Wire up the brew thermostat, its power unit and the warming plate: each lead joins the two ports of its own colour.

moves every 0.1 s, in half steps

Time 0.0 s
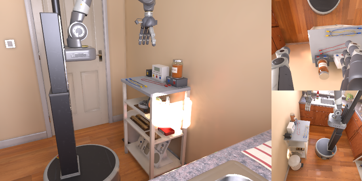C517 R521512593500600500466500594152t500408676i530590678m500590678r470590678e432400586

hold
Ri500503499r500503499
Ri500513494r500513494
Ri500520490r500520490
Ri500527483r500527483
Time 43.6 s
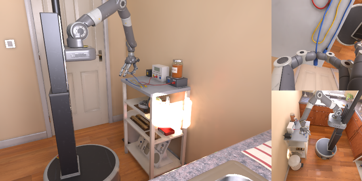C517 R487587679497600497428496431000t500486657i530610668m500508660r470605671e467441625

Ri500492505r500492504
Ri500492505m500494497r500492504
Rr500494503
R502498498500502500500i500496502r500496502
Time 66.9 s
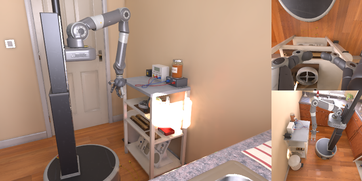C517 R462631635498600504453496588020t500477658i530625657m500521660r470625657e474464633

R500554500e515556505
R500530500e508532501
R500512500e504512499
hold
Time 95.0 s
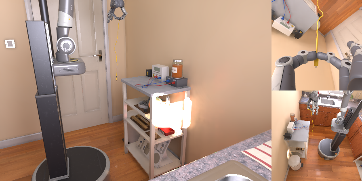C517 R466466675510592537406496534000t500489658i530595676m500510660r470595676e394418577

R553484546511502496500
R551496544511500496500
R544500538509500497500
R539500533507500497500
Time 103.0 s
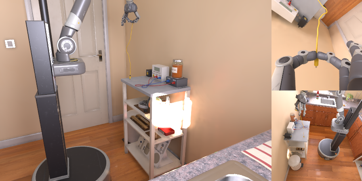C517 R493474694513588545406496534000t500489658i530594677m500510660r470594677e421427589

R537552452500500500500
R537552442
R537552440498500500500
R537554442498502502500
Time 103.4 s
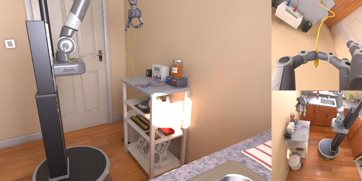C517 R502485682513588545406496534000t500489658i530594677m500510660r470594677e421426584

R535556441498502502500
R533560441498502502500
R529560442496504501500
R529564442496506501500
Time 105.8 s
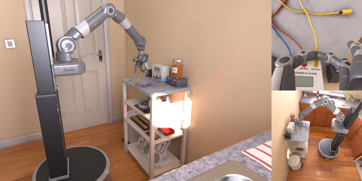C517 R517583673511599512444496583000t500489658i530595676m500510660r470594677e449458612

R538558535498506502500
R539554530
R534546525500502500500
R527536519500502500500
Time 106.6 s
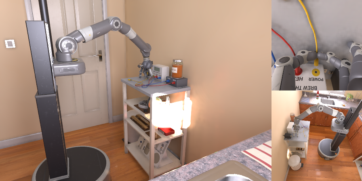C517 R527598681510599510447496585000t500489658i530595676m500510660r470594677e456478620

R507500505
R515498509
R518498511
R518498511
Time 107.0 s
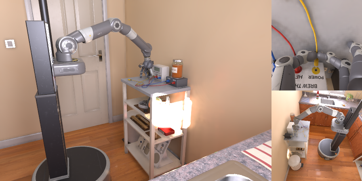C517 R530598683510599510447496585000t500489658i530595676m500510660r470594677e457481621

R513498506
R509498504
R509498504
R508498503500500498500
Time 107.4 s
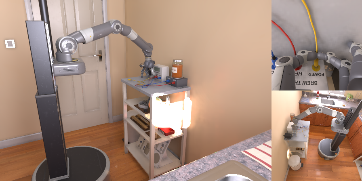C517 R532597684510599510447497585000t500489658i530595676m500510660r470594677e458483621

R504494503503498496500
R502488502503496494500
R502484502505496493500
R501482504505496493500
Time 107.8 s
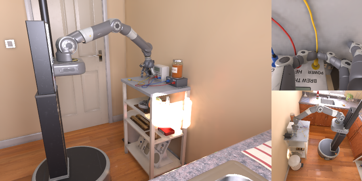C517 R532596685513598512446497584000t500489658i530595676m500510660r470594677e457480620

R501480506505496493500
R503480507505496493500
R507486505503496492500
R511490506503498494500
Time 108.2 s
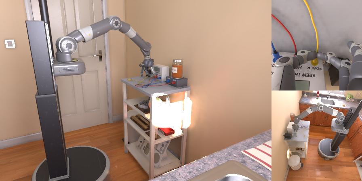C517 R532594685517597515443497582000t500488660i530595676m500510660r470594677e456476619

R515492509
R517492509503500496500
R519492509
R521490510503500494500
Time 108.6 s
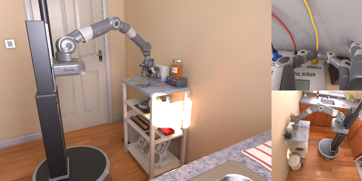C517 R533594686517597516443496582000t500488660i530595676m500510660r470594677e456477619

hold
hold
R515488509500498498500
R509490506
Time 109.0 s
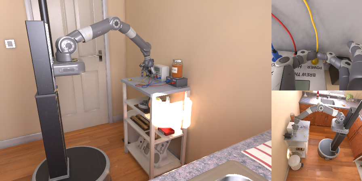C517 R533594686518597517444496583000t500488660i530595676m500510660r470594677e456477619

R504492503500498500500
R498492500
R498494500
R498494500500500500500
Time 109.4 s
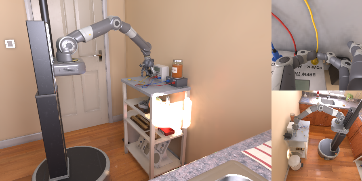C517 R533594686517597516443496582000t500488660i530595676m500510660r470594677e456477619

hold
R500496500
Rt500510493m500487493r500501499
Rt500506495i500507497m500491495r500508496
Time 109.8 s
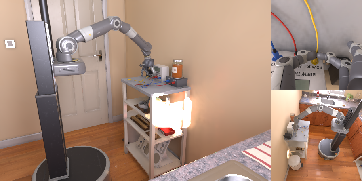C517 R533594686517597516443496582000t500488660i530595676m500510660r470594677e456477619

Rt500499497i500520489m500500498r500519489
Rt500494498i500523486m500507500r500522487
Rt500493499i500519487m500508501r500516489
Rt500494499i500512490r500513490
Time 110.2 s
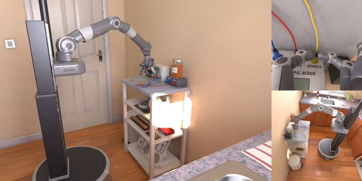C517 R533593686517597516443496582005t500485658i530615664m500513659r470614665e456476619

Rt500497500i500507494r500509493
Rm500501500
R498496498t500498500m500503500
R489480494t500498500
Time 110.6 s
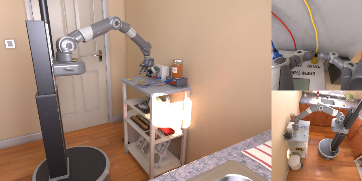C517 R533593686517597516443496582014t500480658i530625657m500518660r470625657e456476619

R477462490498494502500m500502500
R462454487497476504500
R450460487497458506500
R447470488495448505500
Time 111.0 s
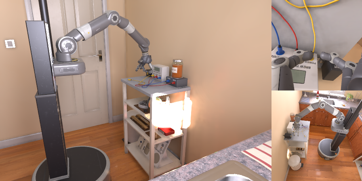C517 R525585683513598517430497571017t500479658i530625656m500520660r470625657e454466614

R447478492493444505500
R446486494493442507500
R447490492491442506500
R447494490491440504500
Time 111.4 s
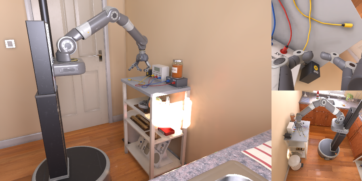C517 R513581681502599515406497535017t500479658i530625656m500520660r470625657e454462608

R447498492491440504500
R444502494491442503500
R446504494492442501500
R445506492492442501500e490492508
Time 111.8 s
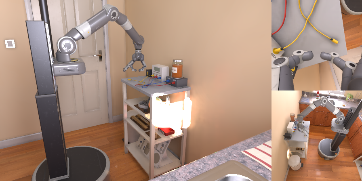C517 R502581680497600509400497496017t500479658i530625656m500520660r470625657e453460607

R447508492490444500500
R446510494490444498500
R448510495492446499500
R458510494494456499500
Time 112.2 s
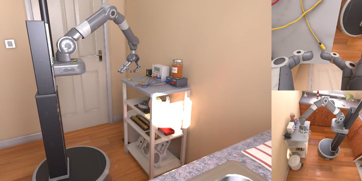C517 R489583678496600500414496449017t500479658i530625656m500520660r470625657e450457608

R470508497496470499500
R484504499498484500500
R494500499
hold
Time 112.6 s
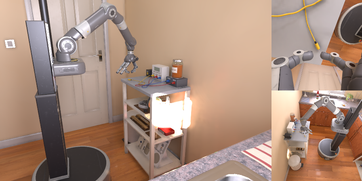C517 R485584677497600497422496437017t500479658i530625656m500520660r470625657e449457609

hold
R505522497500498500500e513514498
R508544491500494500500e527530495
R510564490500494500500e531540499
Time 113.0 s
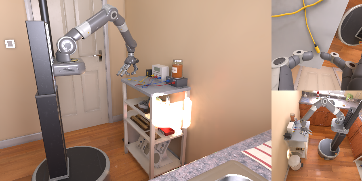C517 R486591676496600497424495435018t500479658i530625656m500520660r470625657e452460609

R508568491500494500500e525540507
R503558494e519534509
R500540498
R500520500
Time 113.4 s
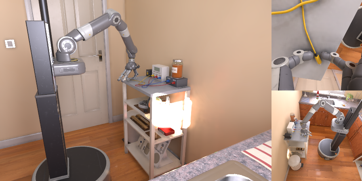C517 R487601675496600497426495433018t500479658i530625656m500520660r470625657e456467610

hold
hold
Rt500504501m500495500
Rt500505501
Rm500495500
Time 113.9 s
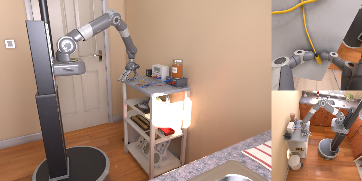C517 R487602675497600497425496433013t500481657i530625656m500517660r470625657e456468611

Rt500504500m500495499
Rt500503500m500495500
Rt500499500i500499501m500498499
Rt500502498i500495505m500494496r500497502
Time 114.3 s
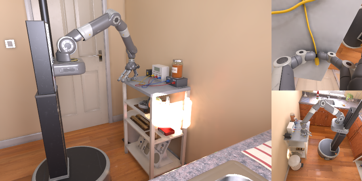C517 R487602675497600497425496433004t500485658i530625657m500512660r470625657e456468611

Rt500504497i500493506m500491494r500493506
Rt500502498i500493506m500496497r500493506
R500490500t500502500i500492506m500498500r500492506
R500476500t500502500i500492506m500498500r500492506
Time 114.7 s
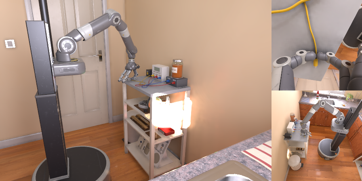C517 R487602675497600497425495433000t500486656i530618663m500509657r470618663e456467610

R500456500i500492506r500492506
R500444498t500503500i500492505m500496499r500492505
R500442498t500503499i500492505r500492505
R500450500i500494504
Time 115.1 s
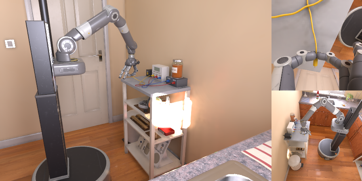C517 R487590675497600497426496433000t500487657i530606671m500509659r470606671e454461607

R500470500500500500500t500503499i500494504m500495498r500494503
R500490500i500496502
Ri500499500r500495502
Rt500504498i500500499m500495497r500495502
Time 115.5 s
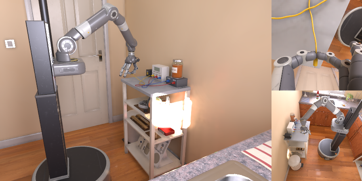C517 R487587675497600497426496433000t500487658i530601674m500508659r470600674e453459606

R500500502500502500500i500498501r500495502
R504498509500516502500i500496502r500496502
R509494516502534502500i500495502m500494497
R512492523503550505500i500497501
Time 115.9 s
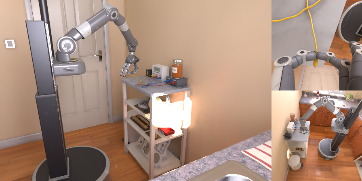C517 R488586677496600498418495443000t500487657i530598675m500508659r470595676e453460608

R514492525505560505500t500505498i500497501m500492496
R515494527505562505500t500506497m500491495
R515496529505562505500m500490494
R515496529506564503500t500507496m500488493
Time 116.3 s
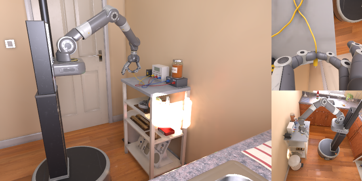C517 R490585683492600504402493481000t500487658i530595676m500508660r470594676e453462610

R515498529506564503500t500508495m500487492
R515500529508564501500
R515506529508564501500
R515510529508564499500
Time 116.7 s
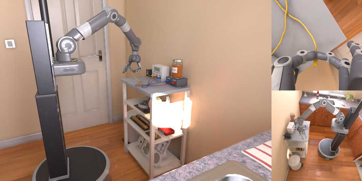C517 R494585690494599513407490535000t500487658i530595676m500508660r470594676e452463613

R519514532506562499500
R532524538506560499500
R547534545506558499500
R558542547504546499500
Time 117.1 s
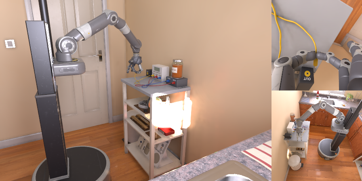C517 R501590699502598518433488573000t500487658i530595676m500508660r470594676e451468620

R563542546502532498500
R554536536500520498500
R542528526500512498500
R524514514500506498500
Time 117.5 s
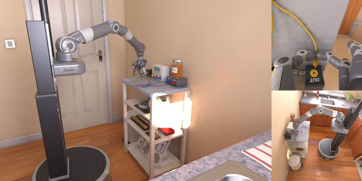C517 R512597707505598517446488583000t500487658i530595676m500508660r470594676e453484628

Rt500507496m500489494
R500500500t500506497i500499500m500490495
R498500498502500498500t500504498i500498501m500494497r500499500
Ri500499500
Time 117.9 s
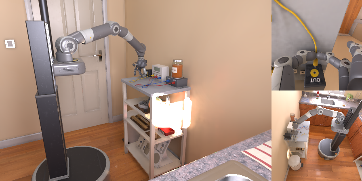C517 R514599708506598518448488584000t500487658i530594676m500508660r470594677e453485628

hold
Ri500501500r500501500
hold
R506500503
